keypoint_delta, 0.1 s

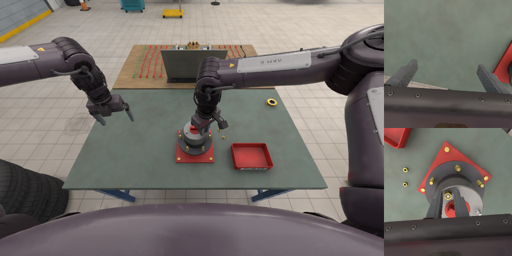R 54 502 330, 0 100 -1, -78 0 -62, 19. L -321 469 365, 0 100 0, 98 0 18, 110. Base. Head 0 55. Camera 685, 0 82 57, 100 0 0

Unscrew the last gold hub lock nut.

R499500500488500484513500515 L500500500 B500500500 E501500
